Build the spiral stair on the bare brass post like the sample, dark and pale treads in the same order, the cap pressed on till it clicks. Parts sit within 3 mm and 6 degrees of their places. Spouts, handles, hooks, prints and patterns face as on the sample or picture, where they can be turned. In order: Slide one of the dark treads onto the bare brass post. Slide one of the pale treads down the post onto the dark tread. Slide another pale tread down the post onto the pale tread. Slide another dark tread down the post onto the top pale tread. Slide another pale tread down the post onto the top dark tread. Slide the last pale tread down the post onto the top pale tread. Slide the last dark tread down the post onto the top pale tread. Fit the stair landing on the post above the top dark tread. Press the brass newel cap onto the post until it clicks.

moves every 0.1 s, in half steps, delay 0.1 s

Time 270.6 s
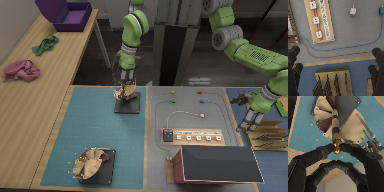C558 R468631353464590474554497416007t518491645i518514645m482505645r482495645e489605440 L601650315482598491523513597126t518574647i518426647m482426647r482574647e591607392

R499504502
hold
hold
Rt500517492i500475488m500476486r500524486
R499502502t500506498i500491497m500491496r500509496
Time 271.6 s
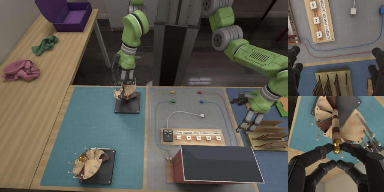C558 R468631353464590475554498416013t518488646i518517646m482508646r482493646e489605440 L601650315482598491523513597126t518574647i518426647m482426647r482574647e591607392

Rt500486500i500513500m500516500r500484500
R501490503t500482501i500518500m500521501r500479501
R504478502t500485501i500515500m500519501r500480501
R515462506i500508501
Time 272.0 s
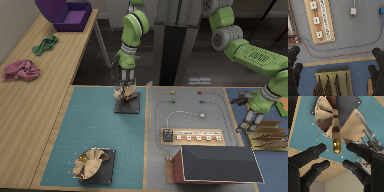C558 R468629353464590475554498416046t518470646i518532646m482526646r482474646e489604439 L601650315482598491523513597126t518574647i518426647m482426647r482574647e591607392

R527450513i500501500e498482492
R547448526m500503500e496482500
R561456538502500501500i500498500e495486504
R565476544e491492513
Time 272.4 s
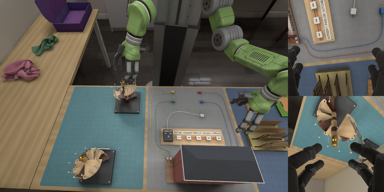C558 R477620357464590475554499416051t518467646i518534646m482532646r482467647e489601439 L601650315482598491523513597126t518574647i518426647m482426647r482574647e591607392

R558496545502500501500e488496518
R543508539e487496520
R528510529503500499500e490500515
R514508517503500499500
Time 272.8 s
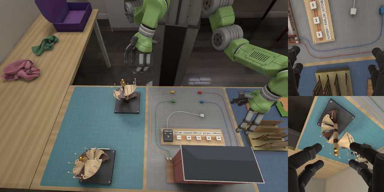C558 R486620365463590476554500416050t518467646i518533647m482533646r482467647e486601443 L601650315482598491523513597126t518574647i518426647m482426647r482574647e591607392

hold
hold
hold
hold
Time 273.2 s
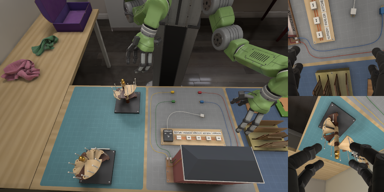C558 R487620365463590476554500416050t518467646i518533647m482533646r482467647e486601443 L601650315482598491523513597126t518574647i518426647m482426647r482574647e591607392

hold
hold
hold
R499500502
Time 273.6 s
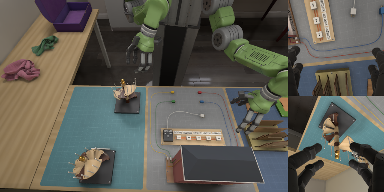C558 R487620365463590476554500416050t518467646i518533647m482533646r482467647e486601443 L601650315482598491523513597126t518574647i518426647m482426647r482574647e591607392

hold
hold
hold
hold
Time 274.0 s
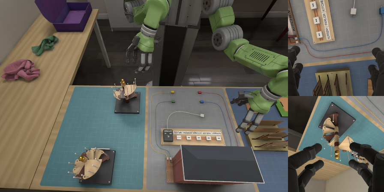C558 R487621365463590476554500416050t518467646i518533647m482533646r482467647e486601443 L601650315482598491523513597126t518574647i518426647m482426647r482574647e591607392

done
